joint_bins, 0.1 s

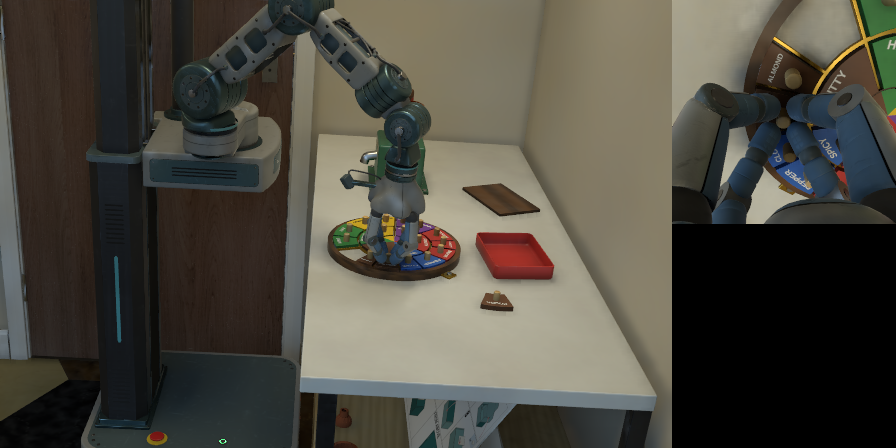R joints 96 -70 39 98 -2 47 -62, 407 -334 41, -4 5 -100, 80 60 -1, 15, tips 0 -17 157, 17 0 157, 0 17 158, -17 0 157. Torso joints 591. Base. Camera 249 -1911 783, 3 92 -40, 100 -1 6

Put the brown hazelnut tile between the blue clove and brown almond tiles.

127 130 125 126 128 133 128 38 128 128 128 128 128 128 128 128 128 128 128 128 128 128 128 128
